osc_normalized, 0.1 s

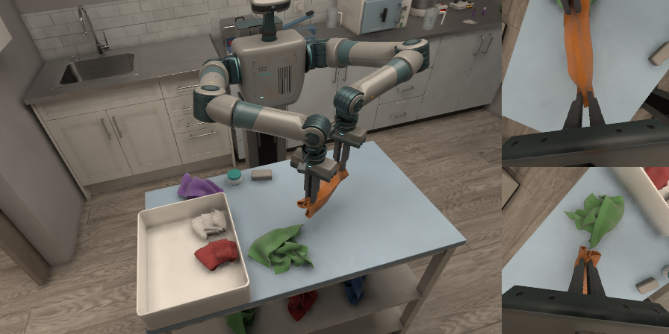R 719 -77 1002, 0 0 -100, -80 -60 0, 8. L 610 76 1002, 0 0 -100, -80 -59 0, 13. Base. Camera 1363 -387 1761, -74 14 -66, 25 96 -7

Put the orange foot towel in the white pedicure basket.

[0.032, -0.020, 0.014, -0.007, -0.010, 0.101, 0.90, -0.015, -0.070, 0.014, -0.005, 0.002, 0.087, 0.89, 0.000, 0.000, 0.000]
